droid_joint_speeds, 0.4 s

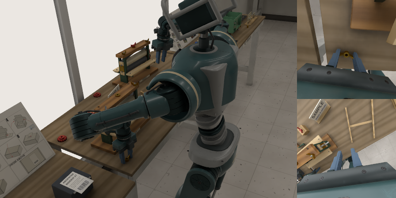R joints 82 75 -69 123 -91 96 68, 394 -320 306, 17 0 -99, -36 -93 -6, 28. L joints 75 38 -119 113 61 -62 -104, 329 151 14, -1 0 -100, -16 -99 0, 39. Torso joints 476. Base. Camera -362 1021 986, 46 -73 -51, -86 -51 -5

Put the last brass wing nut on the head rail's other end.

[0.00, 0.00, 0.00, 0.00, 0.00, 0.00, 0.00, 0.75, 0.11, 0.06, 0.04, 0.13, 0.09, -0.09, 0.00, 0.74, 0.000, 0.000, 0.000, 0.000]
